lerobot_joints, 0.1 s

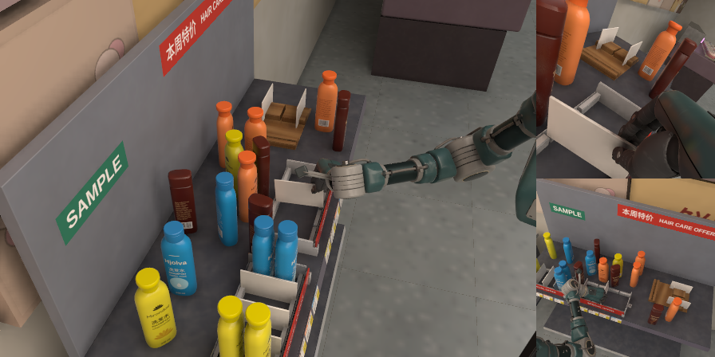R joints 27 15 -55 91 -22 -102 110, 550 -84 97, 33 -8 -94, 46 -86 23, 0, tips 16 41 123, 20 55 126, 4 52 125, -12 49 121, -28 50 109. Torso joints 879. Base. Camera 131 808 975, 41 -64 -65, -84 -54 1
{"j1.pos": 27.5, "j2.pos": 14.7, "j3.pos": -55.1, "j4.pos": 91.2, "j5.pos": -22.1, "j6.pos": -101.6, "j7.pos": 109.8, "grip.pos": 0, "thumb_x.pos": 16.4, "thumb_y.pos": 41.5, "thumb_z.pos": 123.5, "index_x.pos": 20.3, "index_y.pos": 55.0, "index_z.pos": 125.9, "middle_x.pos": 4.3, "middle_y.pos": 52.3, "middle_z.pos": 124.7, "ring_x.pos": -12.3, "ring_y.pos": 48.9, "ring_z.pos": 121.0, "little_x.pos": -27.7, "little_y.pos": 49.8, "little_z.pos": 108.8, "t1.pos": 879.2, "forward.pos": 0.0, "left.pos": 0.0, "turn_left.pos": 0.0}

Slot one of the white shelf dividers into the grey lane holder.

{"j1.pos": 27.6, "j2.pos": 14.0, "j3.pos": -55.0, "j4.pos": 89.7, "j5.pos": -22.2, "j6.pos": -101.3, "j7.pos": 110.3, "grip.pos": 0, "thumb_x.pos": 13.7, "thumb_y.pos": 70.6, "thumb_z.pos": 108.4, "index_x.pos": 19.0, "index_y.pos": 30.8, "index_z.pos": 113.4, "middle_x.pos": 4.8, "middle_y.pos": 43.2, "middle_z.pos": 120.0, "ring_x.pos": -11.9, "ring_y.pos": 46.6, "ring_z.pos": 119.9, "little_x.pos": -27.7, "little_y.pos": 49.8, "little_z.pos": 108.8, "t1.pos": 879.2, "forward.pos": -0.1, "left.pos": 0.0, "turn_left.pos": 0.0}
